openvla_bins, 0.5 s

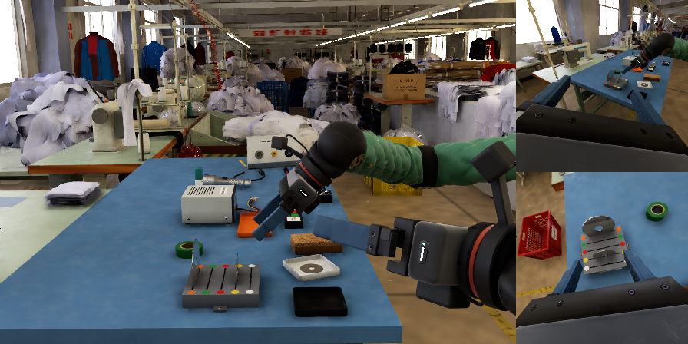R 5 98 950, -70 70 17, 2 -22 98, 76. L 113 62 526, -59 -9 80, 79 14 60, 110. Camera 432, -2 -98 -22

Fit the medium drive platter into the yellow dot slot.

138 118 125 128 128 128 177 128 128 128 128 128 128 255
